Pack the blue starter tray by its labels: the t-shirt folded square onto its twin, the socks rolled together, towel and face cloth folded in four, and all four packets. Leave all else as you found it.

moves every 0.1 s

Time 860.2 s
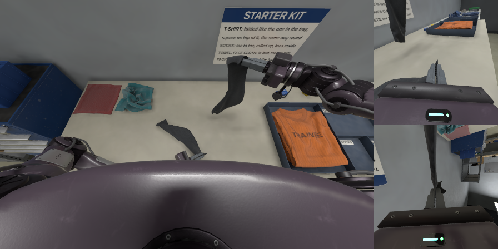C563 R544572350416510554446500416002e625530246 L516660290583530547543520412004e398600275 E500563

hold
hold
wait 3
L498500500
hold
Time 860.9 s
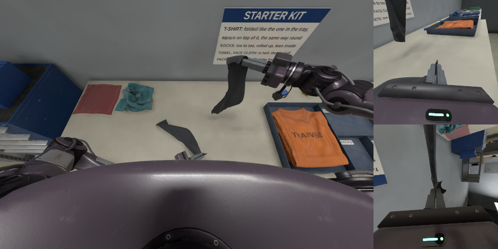C563 R544572350416510554446500416002e625530246 L516660289582530548544519412004e398600275 E500563

L498500500
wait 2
L499499499
hold
Re502509497
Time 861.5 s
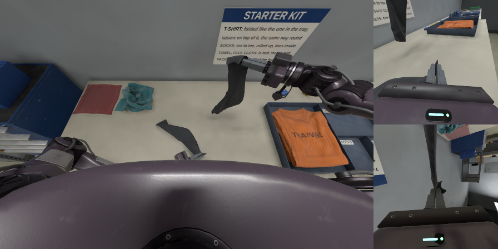C563 R544572350416510554446500416002e625530246 L515660290582530548544519412004e398600275 E500563

Re503513496
R498499498e503514496
R493499499500499500500e503516500
R485499500500497500500e504528504
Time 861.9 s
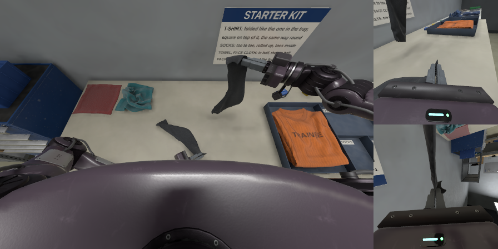C563 R544571350416510554446500416002e626535245 L515660290583530548544519412004e398600275 E500563

R477500502500494500500
R472499502500493500500
R470499501499493500500
R467499500500492499500
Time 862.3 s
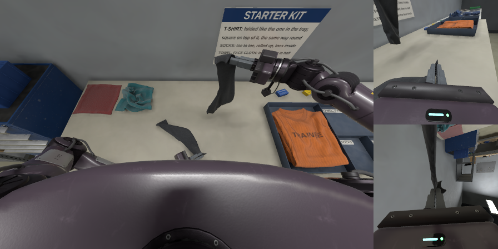C563 R534572351412509546453500412002e626562248 L515660290582530548544519412004e398600275 E500563

R464499500500491499500
R464500501499491499500
R465500500500491500500
R466499500500492500500
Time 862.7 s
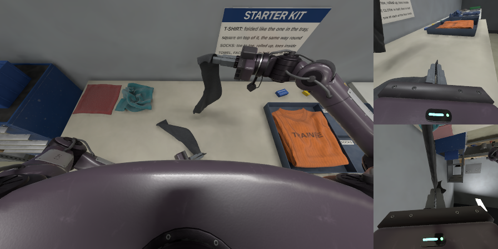C563 R519571352406510534466500406002e619577262 L515660290582530548544519412004e398600275 E500563

R467499499500492500500
R467499499500492500500
R467499499500492500500
R467500498500492499500
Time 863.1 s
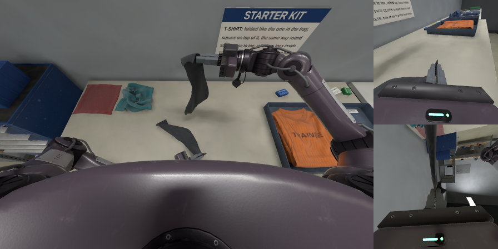C563 R502571352403509521479500402002e610582275 L515660289582530548544519412004e398600274 E500563

R467500498500493500500
R468500498500494500500
R468501497500494500500
R468502497500494500500
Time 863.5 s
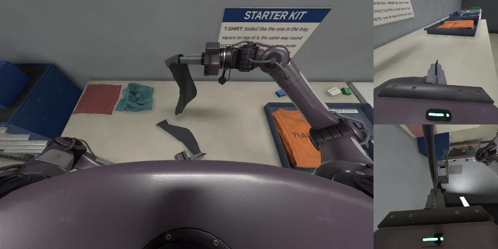C563 R488572352401510510490500401002e601584285 L516660289582530548544519412004e398600274 E500563

R467503497500494500500
R468504497500495500500
R468505497500495500500
R468505497500494500500
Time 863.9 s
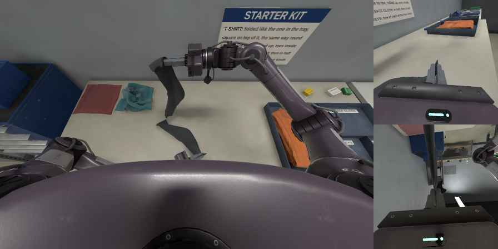C563 R474574351400509502498500400002e591586293 L516660289583530548544519412004e398600274 E500563

R468506497500494500500
R468506497500494500500
R469506497500494500500
R469507496500495500500e476493516
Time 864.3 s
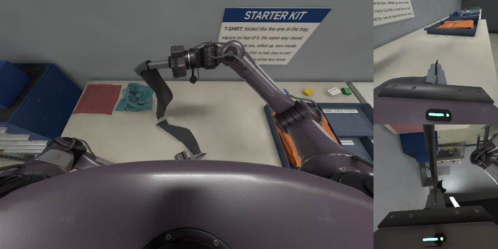C563 R460577350401509492508500400002e580585300 L516660289583530548544519412004e398600274 E500563

R469508496500495500500e475492515
R470508496501495500500e472493514
R474507496501495499500e474494511
R481505497500496500500e480495508
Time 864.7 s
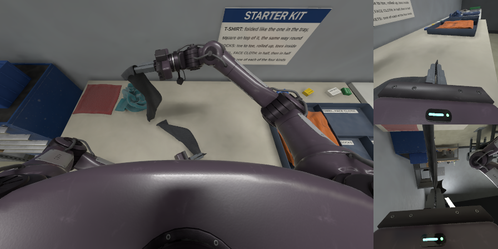C563 R448581349402510485515500401002e569582305 L516660289583530548544519412004e398600274 E500563

R490502497
R497499498
R501499498
hold
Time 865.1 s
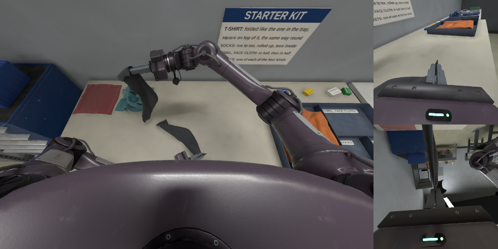C563 R444581348402509483518500402002e567582306 L516660289583530548544519412004e398600274 E500563

hold
hold
hold
R501499500
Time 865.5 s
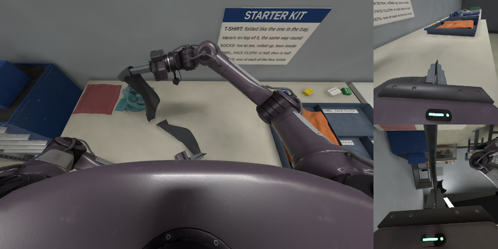C563 R444581349402509483517500402002e567582306 L516660289583530548544519412004e399600274 E500563

hold
hold
hold
R500500498
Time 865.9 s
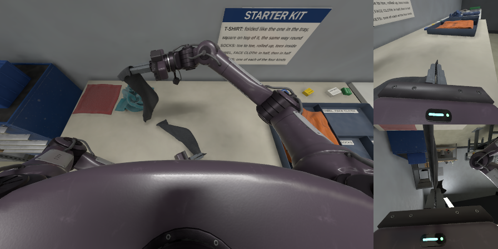C563 R444581349402510483517500402002e567581306 L516660289583530548544519412004e398600274 E500563

R499505497500499500500
R498513496500497500500
R498520495500496500500
R499523494500496500500
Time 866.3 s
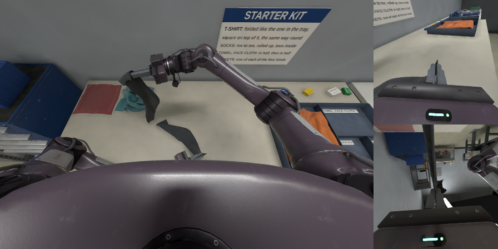C563 R443587348403510479521500402002e565582307 L516660289583530548544519412004e398600274 E500563

R502522491501495500500
R505519489503495500500
R512516486504495500500
R519514484503495500500
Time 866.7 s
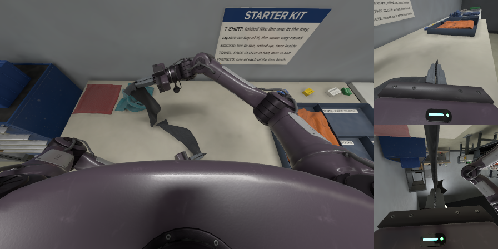C563 R445596344404510473528503404002e566583306 L516660289583530548544519412004e399600274 E500563

R524513484503495500500
R526513484504495500500
R526512485504495501500
R524513486504495501500
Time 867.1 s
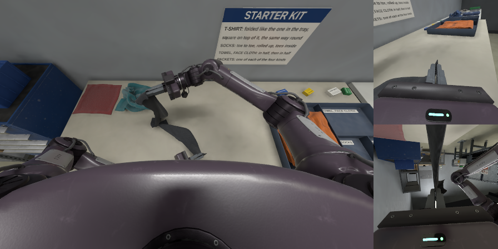C563 R456602338406512467534508406002e574584303 L516660289583530548544519412004e398600274 E500563

R522513487504496501500
R522514488504497501500
R523514489504497501500
R523513489504496500500
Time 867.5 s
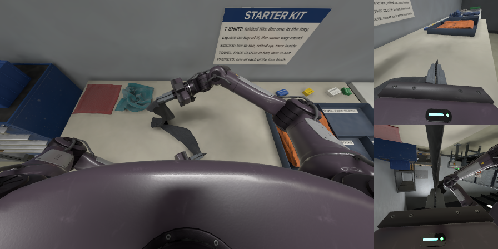C563 R466608333408512463539514409002e581584300 L516660289583530548544519412004e398600274 E500563

R522513489504496500500
R522514490504496501500
R523515490504496501500
R522514490504497501500
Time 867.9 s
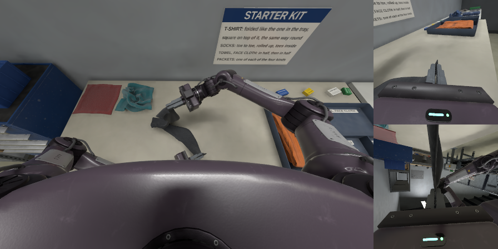C563 R475615329410514458544520412002e586582298 L516660289583530548544519412004e398600274 E500563

R521514489505497501500
R521515489506497502500
R520515489507496503500
R520516488508496503500
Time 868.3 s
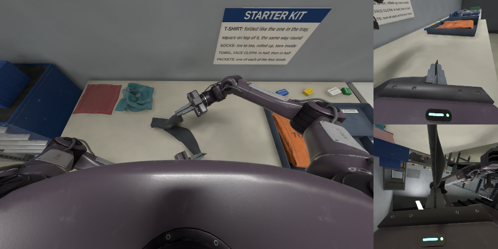C563 R485622325412515455547529417002e591581296 L516660289583530548544519412004e398600274 E500563

R520516489508497502500
R520516489508497503500
R519516488508497503500
R519516488508497503500
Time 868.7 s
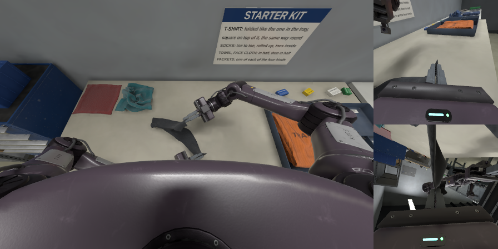C563 R493629320413516453549541423002e595579294 L516660289583530548544519412004e398600274 E500563

R519516488509497503500
R519517489509497503500
R518517489508496503500
R518517489508497503500
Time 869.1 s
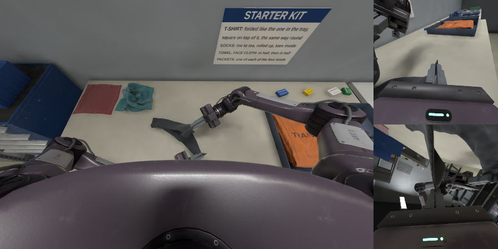C563 R502637316415518451550552431002e598577293 L516660289583530548544519412004e398600274 E500563

R514513490507498502500
R510509492505498501500
R505505495
hold
